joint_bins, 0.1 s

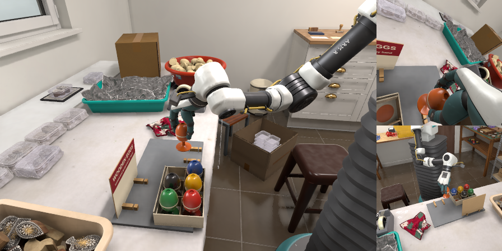R joints 15 28 91 -10 -99 78, 428 -504 155, 0 0 -100, 8 -100 0, 40, tips 15 18 125, 24 72 126, 6 73 125, -10 40 58, -21 40 53. Torso joints 396. Base. Camera 759 5 546, -49 -70 -52, -81 58 -2

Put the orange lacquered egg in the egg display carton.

139 117 116 117 130 126 68 128 128 128 128 128 128 128 128 128 128 128 128 128 128 128 128 128 128 128
